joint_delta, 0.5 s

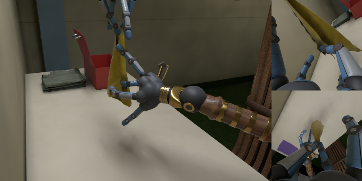R joints 49 98 -82 105 100 -95 -119, 664 -225 458, 0 1 -100, -100 7 0, 0, tips 0 -1 179, 116 0 177, 3 13 185, -116 0 177. L joints 49 28 -92 105 49 -18 70, 688 -164 265, 56 -83 -8, -83 -56 1, 36, tips 0 28 179, 146 0 157, 0 -27 179, -146 0 157. Torso joints 453. Base. Camera 965 577 575, -39 -84 -38, -91 42 2

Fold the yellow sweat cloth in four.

Rt500522485i500500500m497456471r500500500 L493498506495498501500501t500500500i500500500m500500500r500500500 B500500500
